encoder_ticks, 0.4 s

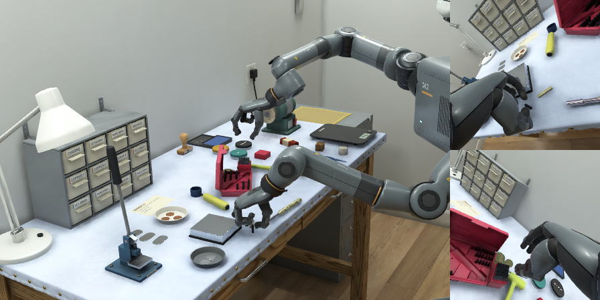R joints 75 89 -74 109 -129 63 -98, 613 -323 143, 24 -5 -97, 84 -49 24, 34, tips 17 22 123, 26 72 124, 6 72 125, -13 40 67. L joints 40 12 -20 79 24 -73 5, 700 88 17, 0 0 -100, -90 43 0, 6, tips 17 -30 107, 25 -62 108, 6 -44 74, -13 -41 66. Torso joints 549. Camera 1025 1454 760, -18 -92 -35, -98 20 -4
2903,3065,1210,3284,582,2768,930,34,17,22,123,26,72,124,6,72,125,-13,40,67,2508,2189,1823,2941,2324,1215,2101,6,17,-30,107,25,-62,108,6,-44,74,-13,-41,66,549

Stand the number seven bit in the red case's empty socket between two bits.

2903,3065,1210,3284,582,2768,930,34,17,22,123,26,72,124,6,72,125,-13,40,67,2509,2188,1822,2939,2324,1217,2100,2,17,-34,108,25,-57,109,6,-44,74,-13,-40,67,549
